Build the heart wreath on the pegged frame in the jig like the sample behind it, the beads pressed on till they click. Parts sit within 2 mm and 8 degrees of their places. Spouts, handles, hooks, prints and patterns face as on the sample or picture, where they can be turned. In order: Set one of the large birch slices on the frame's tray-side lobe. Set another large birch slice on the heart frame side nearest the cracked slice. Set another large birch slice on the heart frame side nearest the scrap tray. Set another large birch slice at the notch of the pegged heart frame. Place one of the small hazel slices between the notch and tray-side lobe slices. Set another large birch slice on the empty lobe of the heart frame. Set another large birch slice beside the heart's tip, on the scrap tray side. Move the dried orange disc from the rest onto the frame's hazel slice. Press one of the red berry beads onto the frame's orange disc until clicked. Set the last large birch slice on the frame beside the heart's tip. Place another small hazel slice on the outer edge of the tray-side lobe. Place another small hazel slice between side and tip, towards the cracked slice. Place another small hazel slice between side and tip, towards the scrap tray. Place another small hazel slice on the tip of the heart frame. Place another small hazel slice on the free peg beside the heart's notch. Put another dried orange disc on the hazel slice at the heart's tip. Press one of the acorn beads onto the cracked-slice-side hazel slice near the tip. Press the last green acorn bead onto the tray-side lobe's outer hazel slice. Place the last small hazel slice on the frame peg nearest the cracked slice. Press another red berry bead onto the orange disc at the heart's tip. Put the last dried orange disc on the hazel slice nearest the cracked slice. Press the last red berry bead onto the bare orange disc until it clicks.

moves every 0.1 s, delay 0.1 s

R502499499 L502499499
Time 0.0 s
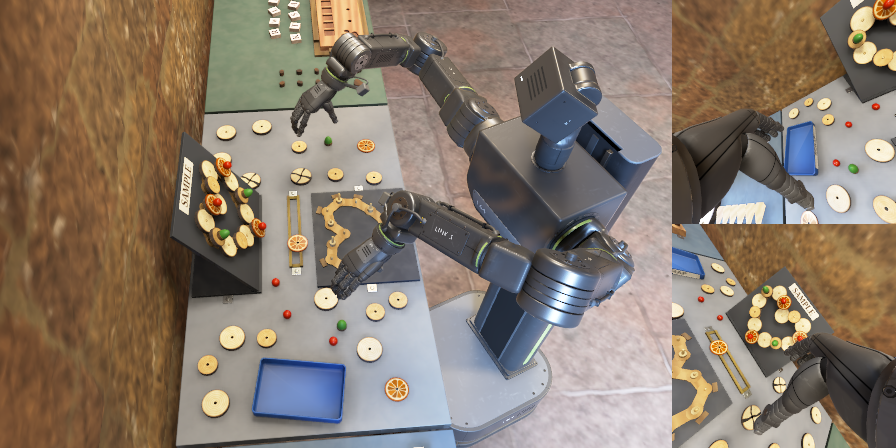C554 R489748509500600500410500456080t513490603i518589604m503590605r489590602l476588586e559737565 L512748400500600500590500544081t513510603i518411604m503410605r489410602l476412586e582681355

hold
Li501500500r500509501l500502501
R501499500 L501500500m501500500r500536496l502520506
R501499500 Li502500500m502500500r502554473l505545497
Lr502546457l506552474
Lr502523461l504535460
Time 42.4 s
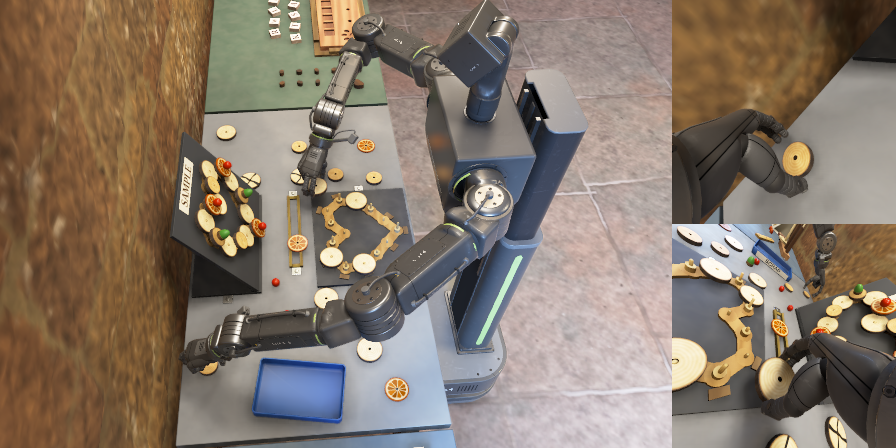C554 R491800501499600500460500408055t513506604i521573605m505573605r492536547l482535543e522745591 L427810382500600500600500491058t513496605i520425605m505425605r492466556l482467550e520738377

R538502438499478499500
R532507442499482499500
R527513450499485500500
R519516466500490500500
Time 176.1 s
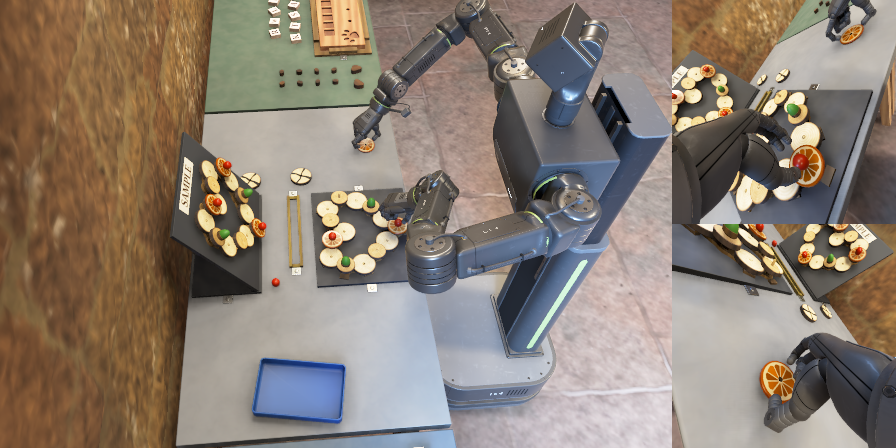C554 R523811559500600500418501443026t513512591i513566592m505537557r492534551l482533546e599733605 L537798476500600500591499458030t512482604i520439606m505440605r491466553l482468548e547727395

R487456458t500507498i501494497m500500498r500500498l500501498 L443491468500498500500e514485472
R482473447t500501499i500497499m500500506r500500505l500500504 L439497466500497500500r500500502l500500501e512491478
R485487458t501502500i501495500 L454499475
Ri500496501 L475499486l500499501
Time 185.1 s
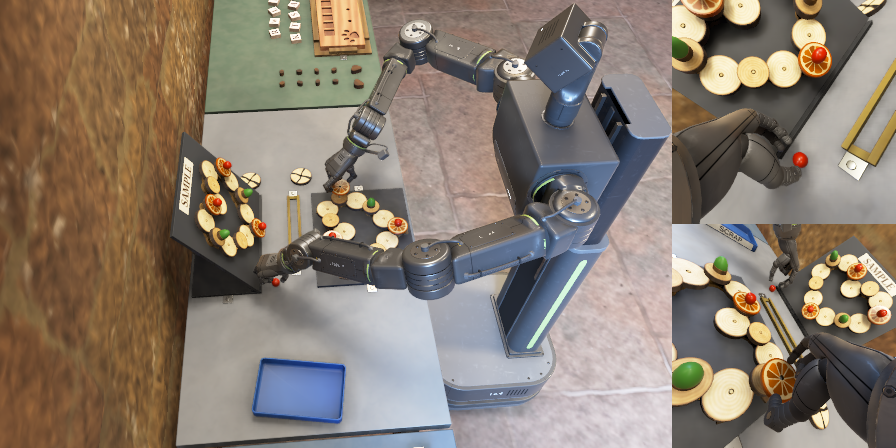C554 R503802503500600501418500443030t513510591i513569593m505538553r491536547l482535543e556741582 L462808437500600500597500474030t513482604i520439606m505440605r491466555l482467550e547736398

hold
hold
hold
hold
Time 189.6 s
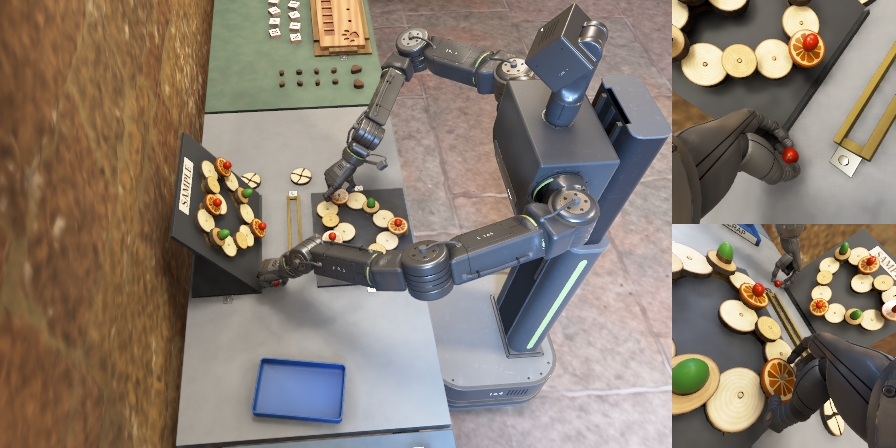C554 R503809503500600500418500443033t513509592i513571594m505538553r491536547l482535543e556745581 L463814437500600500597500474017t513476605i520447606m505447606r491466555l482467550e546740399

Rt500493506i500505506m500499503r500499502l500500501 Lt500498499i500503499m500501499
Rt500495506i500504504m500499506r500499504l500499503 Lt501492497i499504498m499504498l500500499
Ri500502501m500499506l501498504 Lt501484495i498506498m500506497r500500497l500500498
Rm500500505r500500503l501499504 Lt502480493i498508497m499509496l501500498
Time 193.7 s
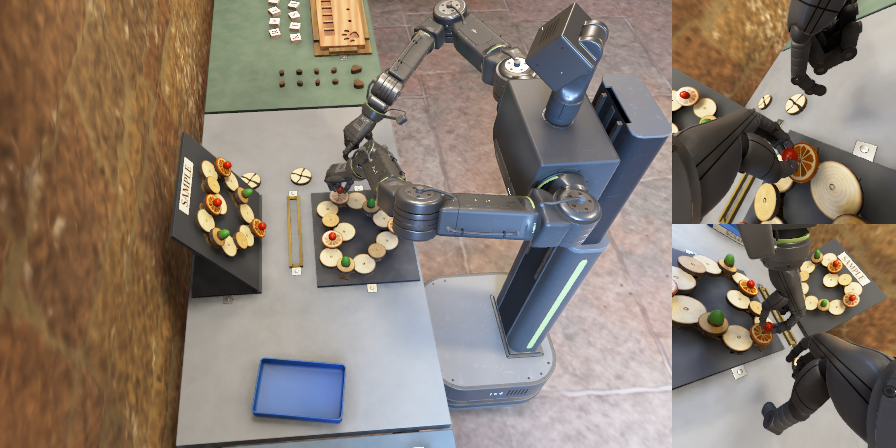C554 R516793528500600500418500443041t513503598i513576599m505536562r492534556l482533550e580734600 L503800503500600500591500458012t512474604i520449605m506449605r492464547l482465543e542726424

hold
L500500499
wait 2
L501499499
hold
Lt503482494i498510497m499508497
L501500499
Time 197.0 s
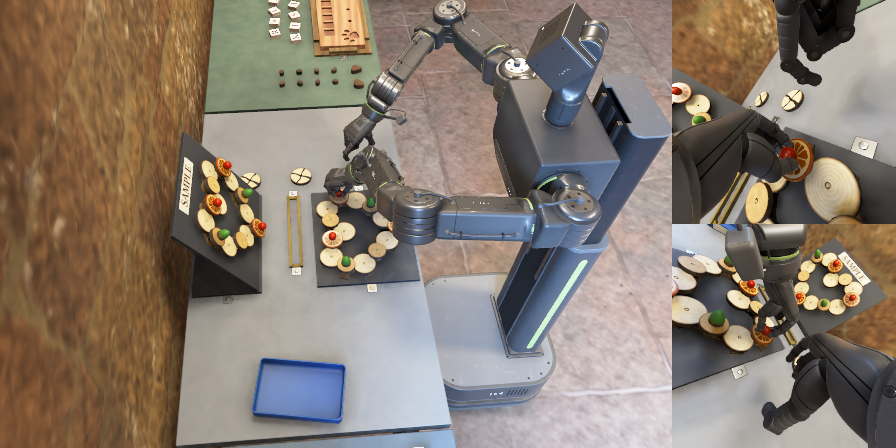C554 R516793528500600500418500443041t513503598i513576599m505536562r492534556l482533550e580734600 L503804503500600500590500457010t514472604i519449606m504450605r491464547l482465543e542730425

Li497524488m500520488r500499499
L502500499t502477491i499513495m500511495
Lt500501500i500501500m500501500r500501500
Li499499500m500499500r500501500
L502500500t500502500i498498500m500498500
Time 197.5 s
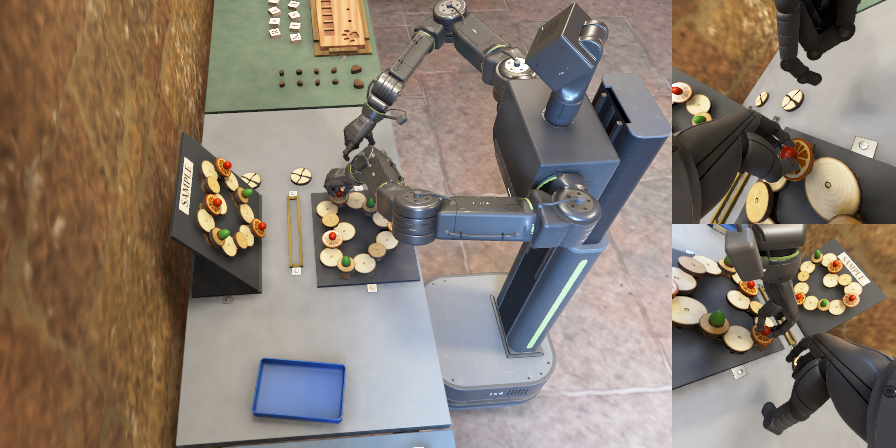C554 R516793528500600500418500443041t513503598i513576599m505536562r492534556l482533550e581734600 L503804503500600500591500458013t514474604i520447606m503449606r491465547l482465543e542730425

Lt500502500i499498500
Lt500502500i499498500m500498500
Lt500507500i500493499m501492500r500501502l500501503
Lt499507500i500492499m501489499r500501505
Li501495499m502491499r500500504l501502503
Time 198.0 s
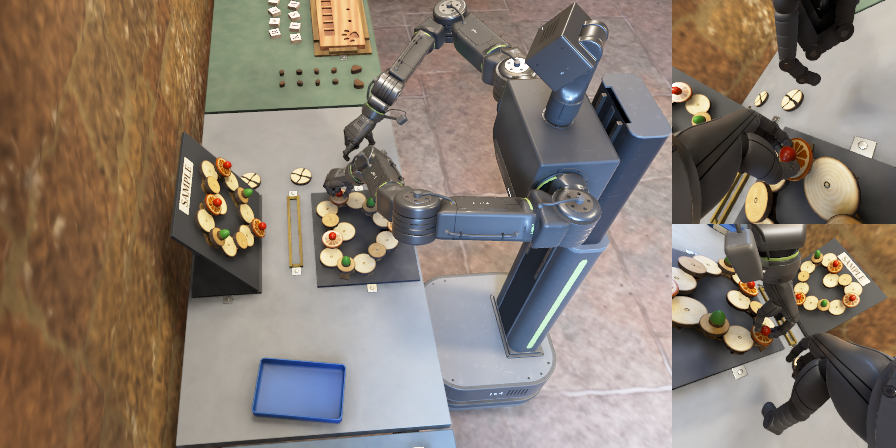C554 R516793528500600500418500443041t513503598i513576599m505536562r492534556l482533550e581734600 L503804503500600500591500458023t514478604i519442606m504444606r491465548l482466544e542730425

Lt499502500i501499500m501498500r500500503l501501503
Ll500500503
Lr500500502l500500503
hold
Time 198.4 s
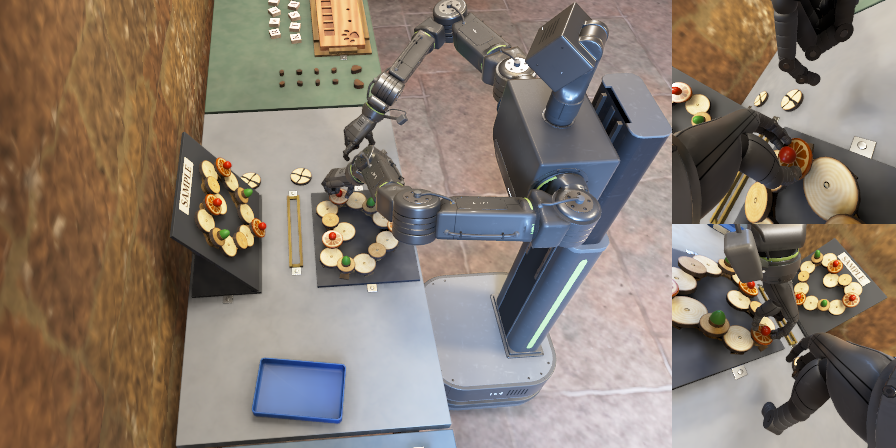C554 R516793528500600500418500443041t513503598i513576599m505536562r492534556l482533550e581734600 L503804503500600500591500458030t513482604i520439605m505439605r491466552l482467548e542730425

Lr500500502
Ll501500501
hold
Lr500500501
hold
L501493499
L501482499r500501501
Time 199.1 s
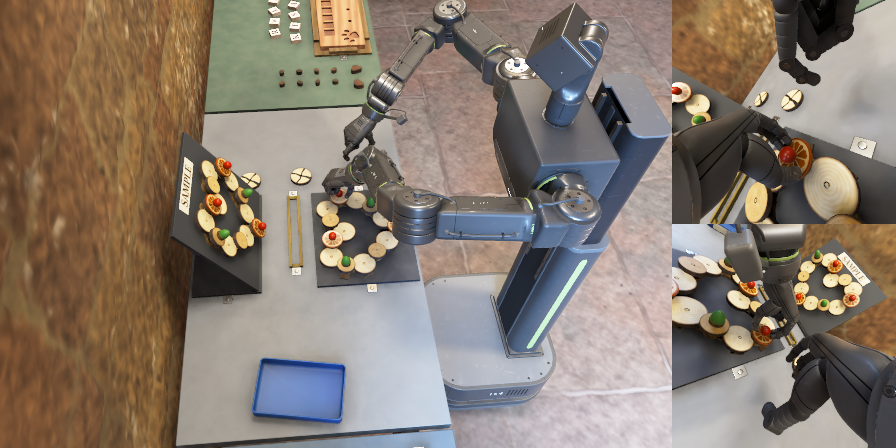C554 R516793528500600500418500443041t513503598i513576599m505536562r492534556l482533550e581734600 L503804503500600500591500458030t513482604i520440606m505439605r491466555l482467550e542730425

L499470498
L494464496e501477495
L480465490500501499500
L461472483500503499500
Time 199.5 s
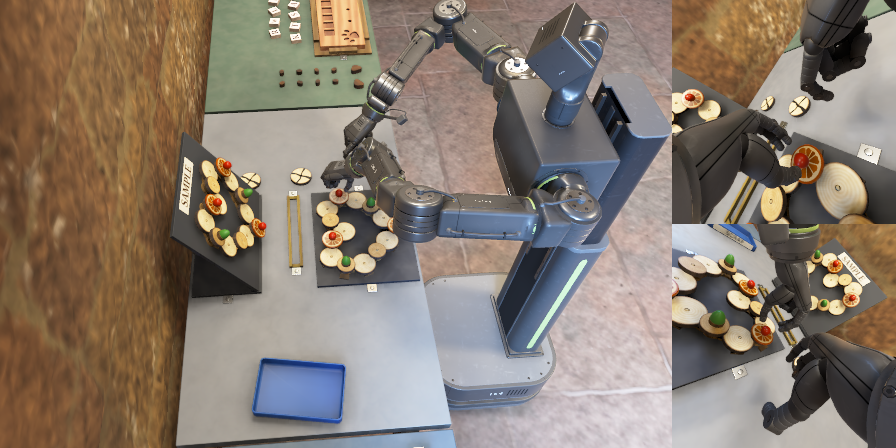C554 R516793528500600500418500443041t513503598i513576599m505536562r492534556l482533550e581734600 L501794502500600500590500457030t513482604i520440606m505439605r491467556l482467550e542724423

L445482477500504499500
L436491473501505500500
L438497474501505501500e499518504
L446502477501504501500e499520510
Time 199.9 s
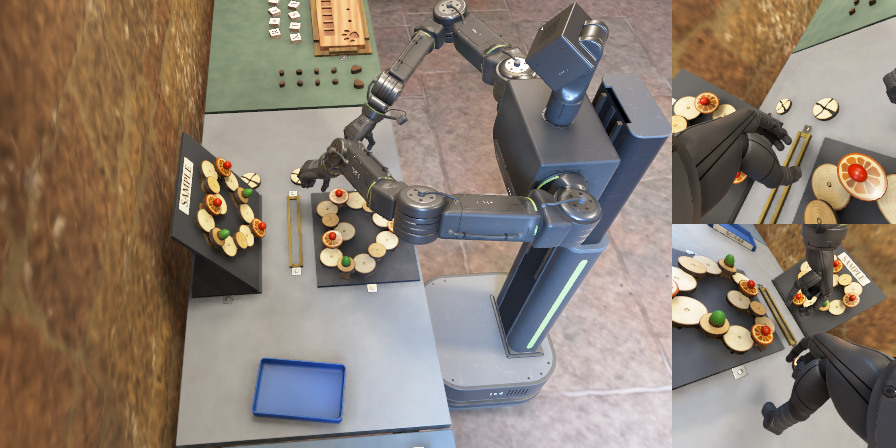C554 R516793528500600500418500443041t513503598i513576599m505536562r492534556l482533550e580734600 L482790494501600500588499453030t513482604i520440606m505439605r491467556l482467550e542726421

L459505482500504501500e500520513
L474508488e500516513
L486508492
hold
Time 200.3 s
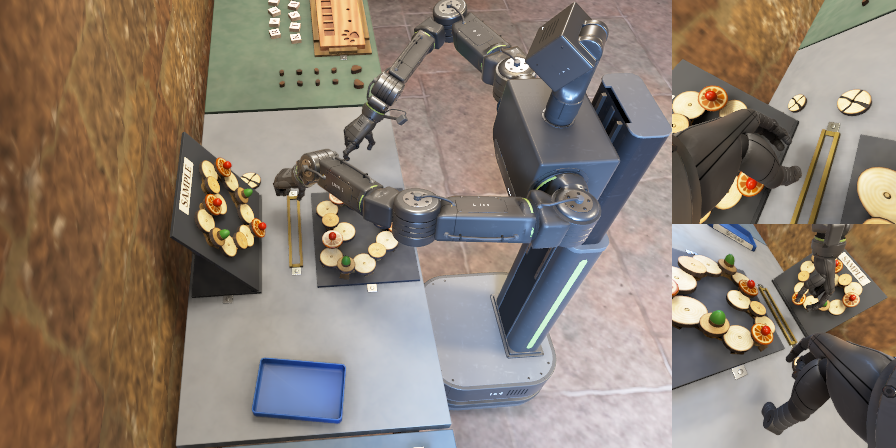C554 R516793528500600500418500443041t513503598i513576599m505536562r492534556l482533550e581734600 L471792490501600500586499450030t513482604i520440606m505439605r491467556l482467550e542731425

L499502498
hold
hold
hold
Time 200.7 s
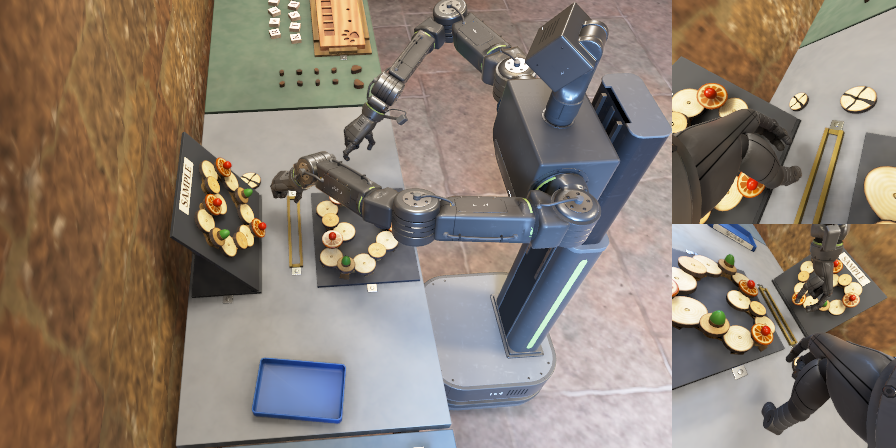C554 R516793528500600500418500443041t513503598i513576599m505536562r492534556l482533550e581734600 L470793489501600500586499450030t513482604i520440606m505439605r491467556l482467550e542731425

hold
hold
hold
hold
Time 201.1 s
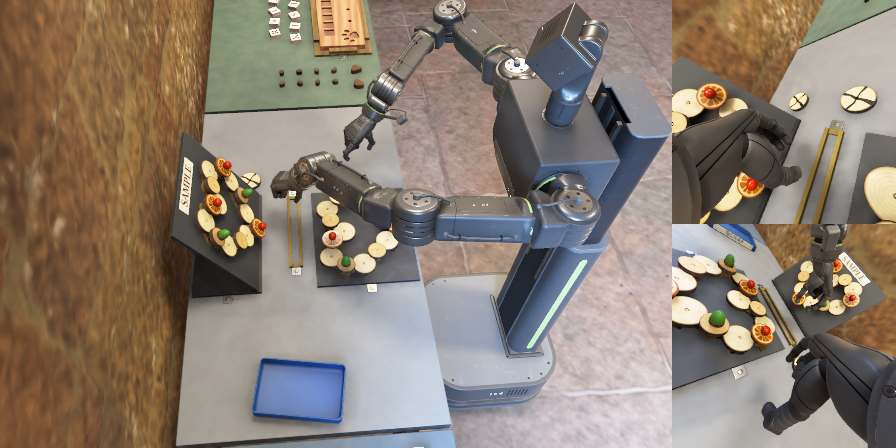C554 R516793528500600500418500443041t513503598i513576599m505536562r492534556l482533550e581734600 L470793489501600500586499450030t513482604i520440606m505439605r491467556l482467550e542731425

hold
hold
hold
hold
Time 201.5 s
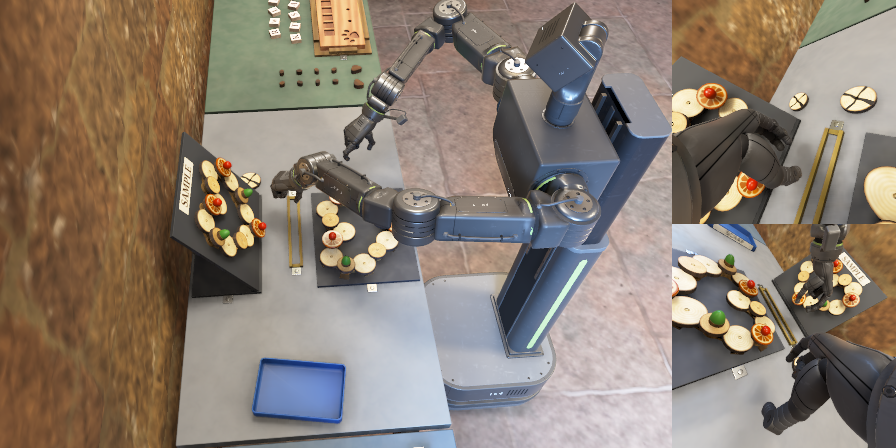C554 R516793528500600500418500443041t513503598i513576599m505536562r492534556l482533550e581734600 L470793489501600500586499450030t513482604i520440606m505439605r491467556l482467550e542731425

done
